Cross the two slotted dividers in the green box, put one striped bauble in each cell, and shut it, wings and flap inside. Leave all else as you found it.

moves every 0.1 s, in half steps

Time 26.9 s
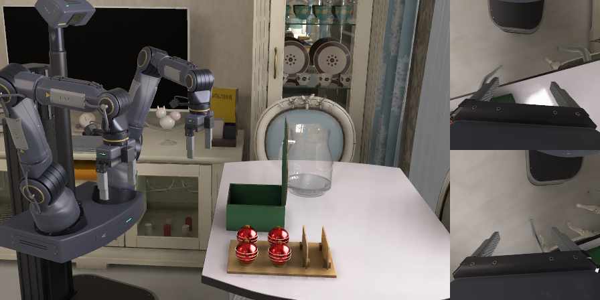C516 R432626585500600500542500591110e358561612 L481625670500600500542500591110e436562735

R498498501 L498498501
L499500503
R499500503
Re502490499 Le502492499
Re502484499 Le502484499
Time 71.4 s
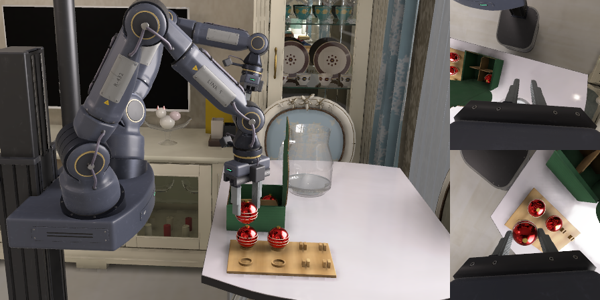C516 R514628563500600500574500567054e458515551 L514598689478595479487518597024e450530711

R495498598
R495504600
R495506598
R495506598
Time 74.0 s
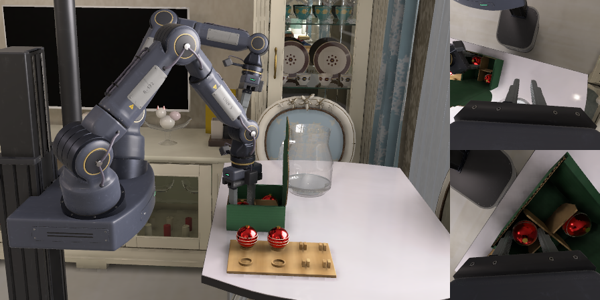C516 R513650613500600500575500566054e470531587 L514598689478595479487518597024e450530711

R498516498502500500504
hold
hold
hold
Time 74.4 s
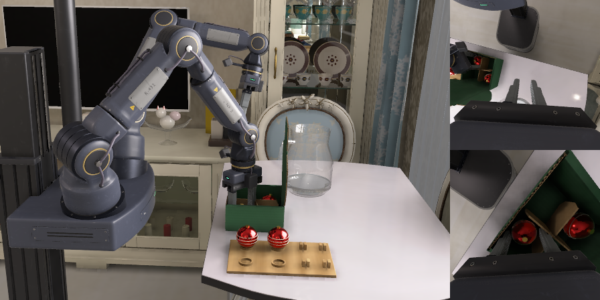C516 R513652613500600501575500566058e472532587 L514598689478595479487518597024e450530711

hold
hold
hold
R498482498
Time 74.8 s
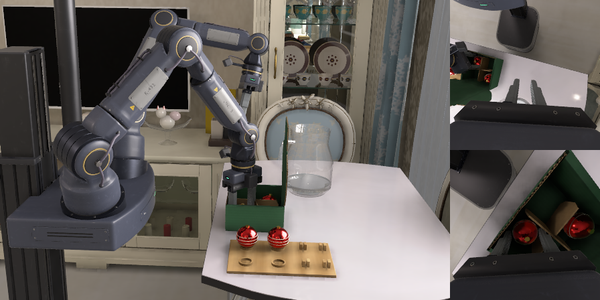C516 R513652613500600501575500566058e472532587 L514598689478595479487518597024e450530711

R498464498
R498448498
R498440496498498500514
R499436486496492500500
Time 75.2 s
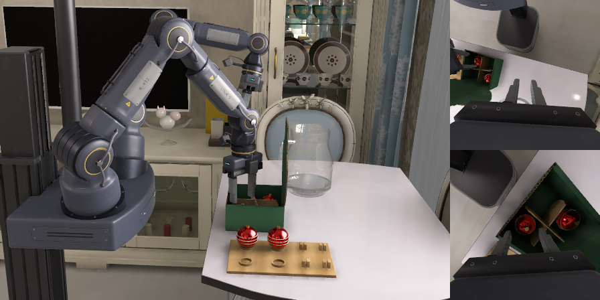C516 R514640613500600500574500567058e467526584 L514598689478595479487518597024e450530711

R498444470494484498500
R497466454492474497500
R498490444490468497500
R498500440488466497500
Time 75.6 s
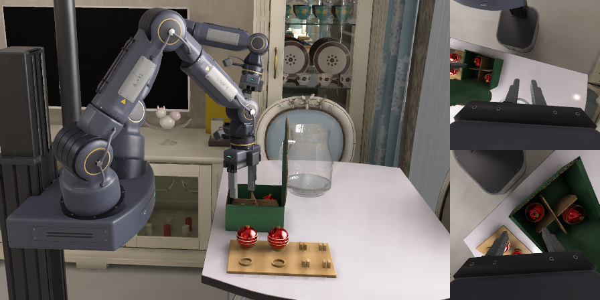C516 R514634604503600495562502579072e463521578 L514598689478595479487518597024e450530711

R498500440488464497500
R498502440488464495500
R498504438488464495500
R498506440488466497500
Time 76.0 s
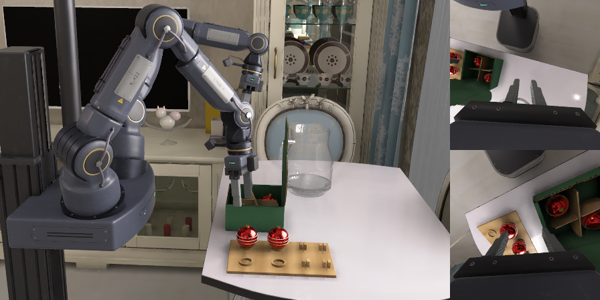C516 R513635590509599487535509593072e462519573 L514598689478595479487518597024e450530711

R500508442488466497500
R500512442488466495500
R498514446490470495500
R497512460492478497500
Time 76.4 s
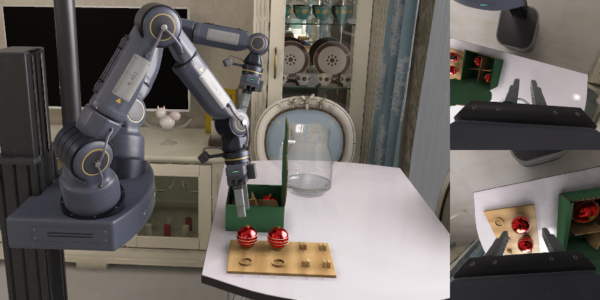C516 R514638578515597482513516598072e461518570 L514598689478595479487518597024e450530711

R498508474494484500500
R499502488
hold
hold
R498500500
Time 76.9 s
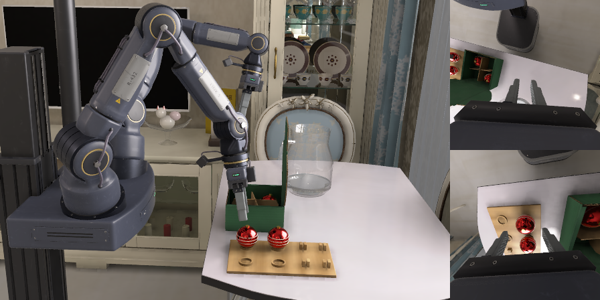C516 R514639576516597481508518598072e462518569 L514598689478595479487518597024e450530711

R500502498
R502514496502500498500
R504526494
R507538492500500498500
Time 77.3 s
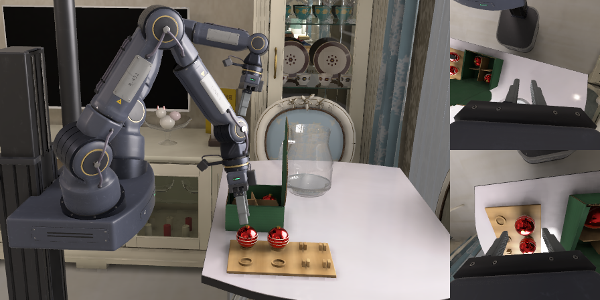C516 R514642575516597482508517598072e464520570 L514598689478595479487518597024e450530711

R507544490
R505536490
R503528492
R500514496
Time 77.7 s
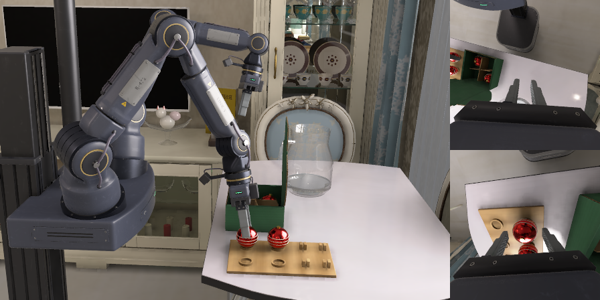C516 R516650574517597481508518598072e469525574 L514598689478595479487518597024e450530711

hold
hold
R498498498500500500479
hold
hold
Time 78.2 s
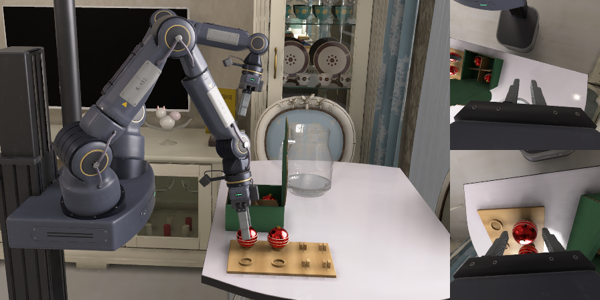C516 R516650574517597481508518598065e470525574 L514598689478595479487518597024e450530711

hold
hold
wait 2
R500500498500500500496
hold
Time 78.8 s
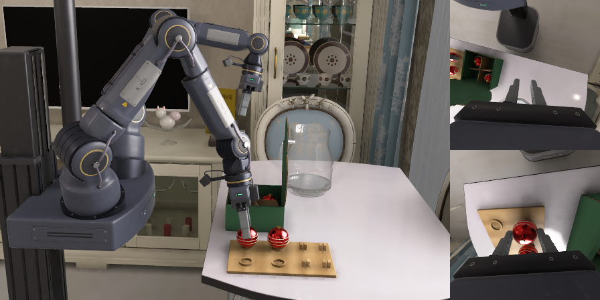C516 R516650574517597481508518598054e470525574 L514598689478595479487518597024e450530711

hold
R496484502
R494466504502498498500
R496442502500488500500
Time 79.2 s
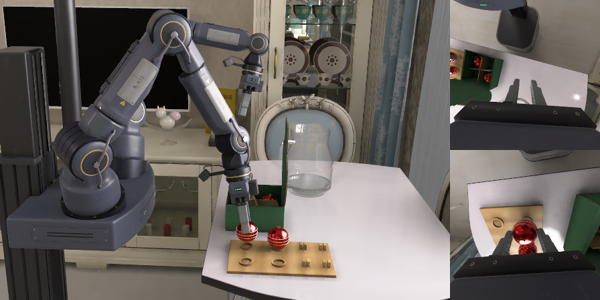C516 R516646574518597482506517598054e467523572 L514598689478595479487518597024e450530711

R498426498500476500500
R504420504500470500500
R509426515500466500500
R518452535500466500500
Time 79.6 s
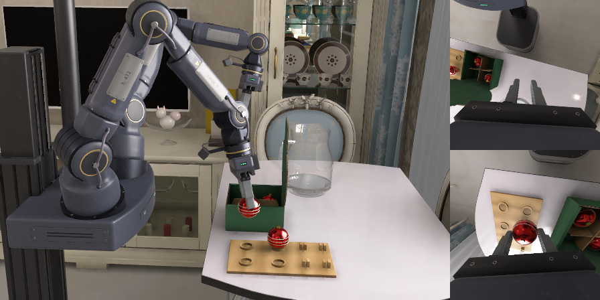C516 R517629577521597487483517597054e458515561 L514598689478595479487518597024e450530711

R524476554500466500500
R529494570498466500500
R531504578500466500500
R530508580500466500500
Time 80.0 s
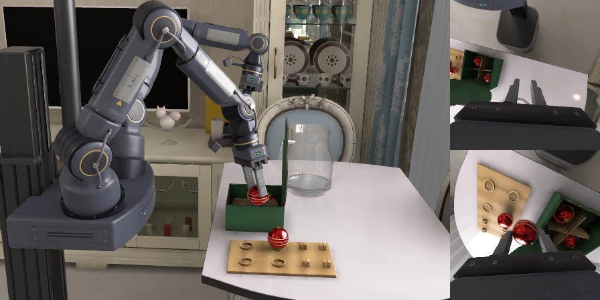C516 R524629593524597492459518589054e462518564 L514598689478595479487518597024e450530711

R530508580500466500500
R531508578500468500500
R527506570502470500500
R519504549502478500500
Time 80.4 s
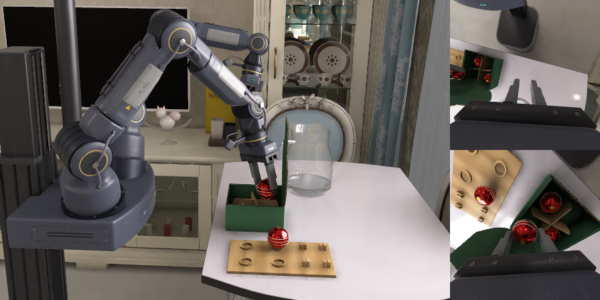C516 R531631609524597497439518577054e469524570 L514598689478595479487518597024e450530711

R510502527500488498500
R503500510500494498500
R500498502
hold
hold
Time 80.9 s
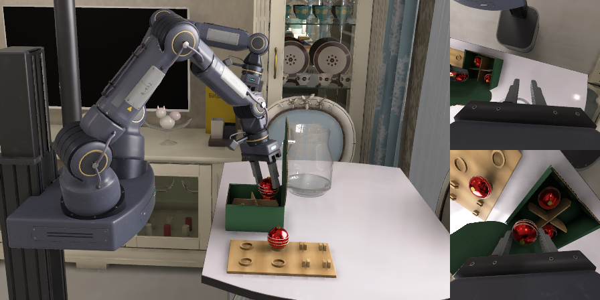C516 R532631611525597498436518575054e471525572 L514598689478595479487518597024e450530711

hold
R504512498
R510526499502502500500
R508540499
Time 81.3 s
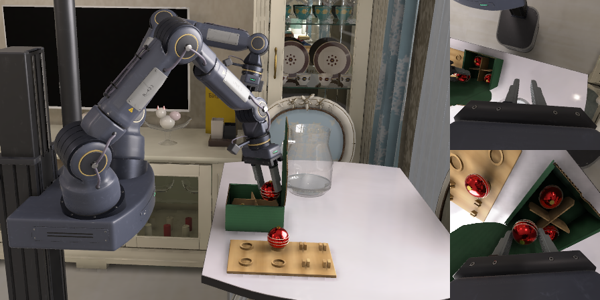C516 R533634612525597498436518575054e473527573 L514598689478595479487518597024e450530711

R500550498
R498548500
R498544500
R498538498
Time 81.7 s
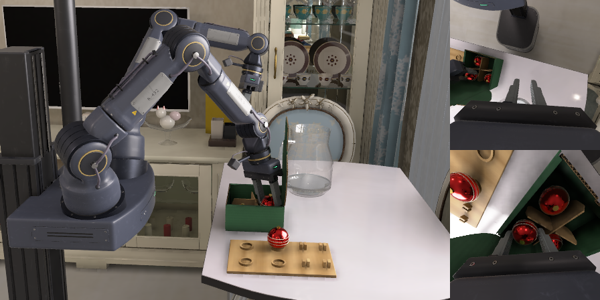C516 R533646612525597499437517575054e477532576 L514598689478595479487518597024e450530711

R500530498
R500524498
R498522498500500500510
R498514498500500500504
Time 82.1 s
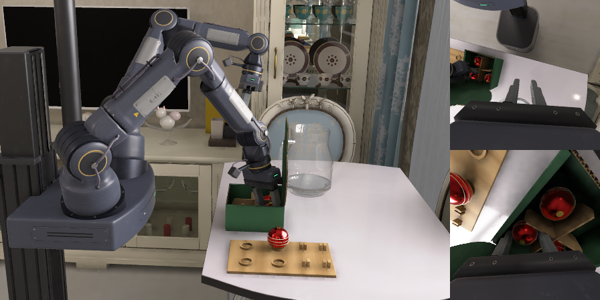C516 R534650612525597499436517575054e479535579 L514598689478595479487518597024e450530711

hold
hold
hold
hold
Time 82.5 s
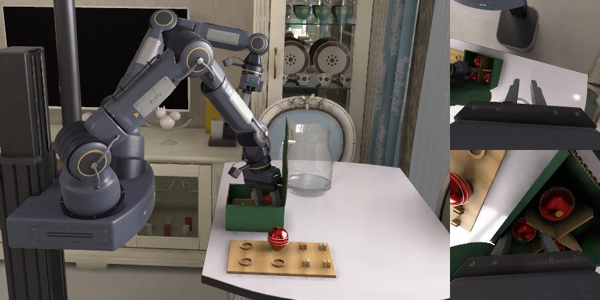C516 R534651612524597499436516575058e479535578 L514598689478595479487518597024e450530711

hold
hold
hold
R494488496
R488470497
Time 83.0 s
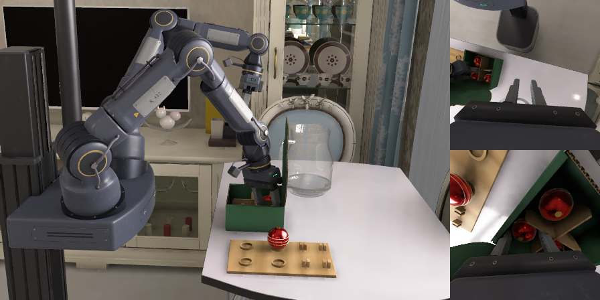C516 R533649612524597499436517575058e479535578 L514599689478595479487518597024e450530711

R486450499
R482442497500500498514
R473436486500500500500
R462442467500500504500
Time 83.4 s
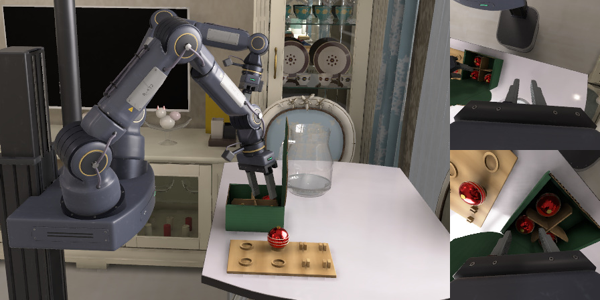C516 R528637610524597499436517575058e472527574 L514598689478595479487519597024e450530711

R466464439499498510500
R474486414501500514500
R483500405501500514500
R487502401501500514500
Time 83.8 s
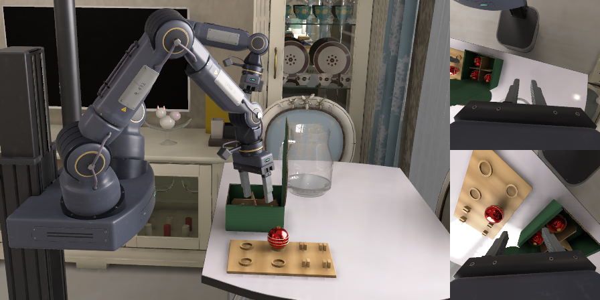C516 R523634591515599499435511575072e469522559 L514598689478595479487519597024e450530711

R503506404501500516500
R524510413501500516500
R545514431501500516500
R558516448499500514500
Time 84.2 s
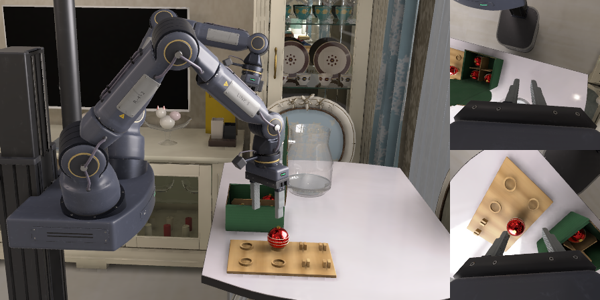C516 R530636575503600500434502575072e473526547 L514598689478595479487518597024e450530711

R548514469499500508500
R529508486500500504500
R513502493
hold
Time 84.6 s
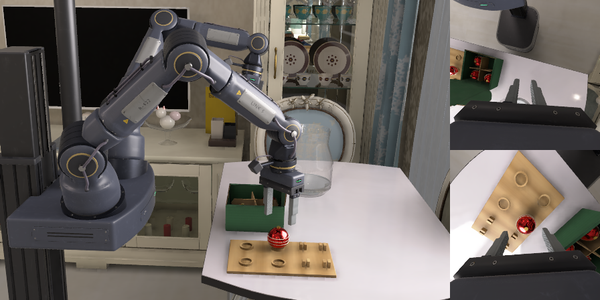C516 R536638572500600500434500575072e479532546 L514598689478595479487518597024e450530711

hold
hold
R498514502
R496530504
R496542504
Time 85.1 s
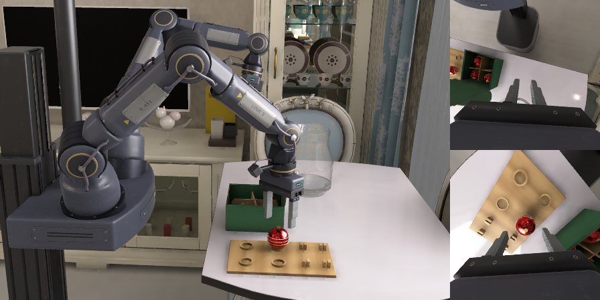C516 R536641572500600500434500575072e480533547 L514598689478595479487518597024e450530711

R498544500
R498538498
R496528500
R498514500
